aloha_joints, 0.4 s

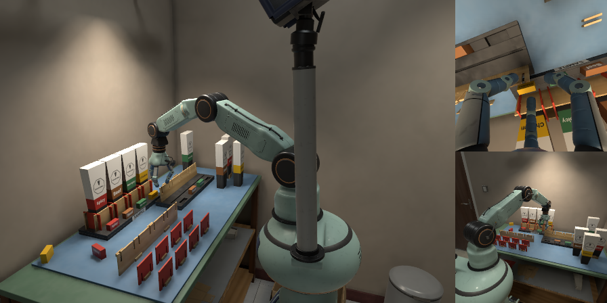R joints 19 55 58 4 60 -63, 621 -217 139, 3 1 -100, 75 66 3, 50, tips 0 -33 147, 29 16 147, -28 17 147. Torso joints 303. Base. Camera -100 937 693, 30 -91 -29, -95 -32 1
[0.340, 0.959, 1.018, 0.064, 1.042, -1.092, 0.35, 0.000, -0.033, 0.147, 0.029, 0.016, 0.147, -0.028, 0.017, 0.147, 0.303, 0.000, 0.000, 0.000]

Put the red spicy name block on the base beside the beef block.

[0.341, 0.959, 1.018, 0.065, 1.043, -1.094, 0.35, 0.000, -0.033, 0.147, 0.028, 0.016, 0.147, -0.028, 0.017, 0.147, 0.303, 0.001, 0.059, 0.001]
